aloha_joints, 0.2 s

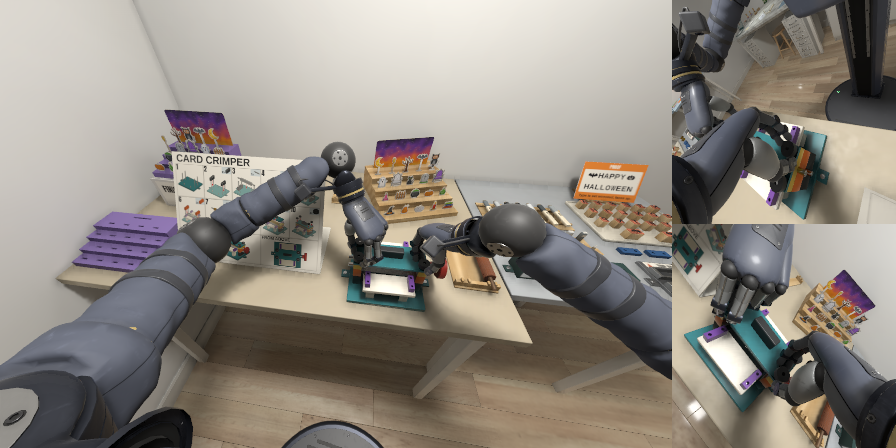R joints 63 41 -58 123 54 -85 42, 491 -94 113, 0 0 -100, 88 48 0, 25, tips 15 27 124, 23 66 125, 6 67 125, -10 40 60, -22 40 54. L joints 69 24 -57 87 104 -98 -65, 478 50 113, 0 0 -100, 61 79 0, 25, tips 15 -27 124, 25 -68 125, 6 -66 124, -9 -40 59, -21 -40 54. Torso joints 653. Base. Camera 132 20 521, 72 18 -67, 25 -97 0
[1.206, 0.421, -0.999, 1.511, 1.816, -1.715, -1.138, 0.26, 0.015, -0.027, 0.124, 0.025, -0.068, 0.125, 0.006, -0.066, 0.124, -0.009, -0.040, 0.059, -0.021, -0.040, 0.054, 1.108, 0.715, -1.009, 2.138, 0.951, -1.482, 0.726, 0.26, 0.015, 0.027, 0.124, 0.023, 0.066, 0.125, 0.006, 0.067, 0.125, -0.010, 0.040, 0.060, -0.022, 0.040, 0.054, 0.653, 0.000, 0.000, 0.000]

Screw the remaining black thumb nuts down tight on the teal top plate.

[1.140, 0.540, -0.958, 1.712, 1.674, -1.495, -0.707, 0.28, 0.015, -0.026, 0.124, 0.024, -0.068, 0.125, 0.006, -0.066, 0.124, -0.009, -0.040, 0.059, -0.021, -0.040, 0.054, 1.106, 0.766, -0.980, 2.024, 1.258, -1.304, 0.175, 0.29, 0.015, 0.025, 0.123, 0.023, 0.068, 0.125, 0.006, 0.069, 0.124, -0.010, 0.040, 0.062, -0.022, 0.040, 0.056, 0.653, 0.000, 0.000, 0.000]
